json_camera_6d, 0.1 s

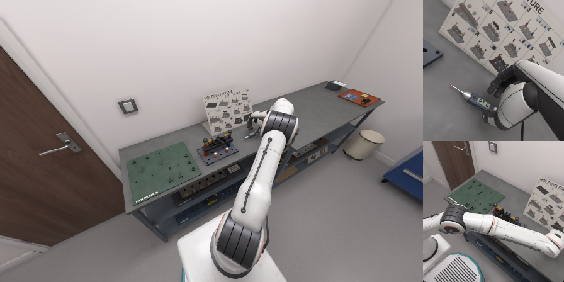R 320 -83 1063, 0 71 70, -52 -60 61, 44, tips 21 34 177, 34 99 178, 9 99 178, -14 57 94, -31 56 84. Base. Head -28 45. Camera 745, 0 -71 -70
{"arm": {"position": [0.320, -0.083, 1.063], "rotation": [-0.855, 0.362, -0.370, -0.518, -0.599, 0.610], "gripper": 0.044, "thumb": [0.021, 0.034, 0.177], "index": [0.034, 0.099, 0.178], "middle": [0.009, 0.099, 0.178], "ring": [-0.014, 0.057, 0.094], "little": [-0.031, 0.056, 0.084]}, "base": [0.000, 0.000, 0.000], "head": [-0.493, 0.778]}

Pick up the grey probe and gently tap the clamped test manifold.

{"arm": {"position": [0.318, -0.075, 1.068], "rotation": [-0.854, 0.363, -0.373, -0.520, -0.597, 0.610], "gripper": 0.044, "thumb": [0.022, 0.034, 0.177], "index": [0.034, 0.099, 0.178], "middle": [0.009, 0.099, 0.178], "ring": [-0.014, 0.057, 0.093], "little": [-0.030, 0.056, 0.084]}, "base": [0.000, 0.000, 0.000], "head": [-0.492, 0.778]}
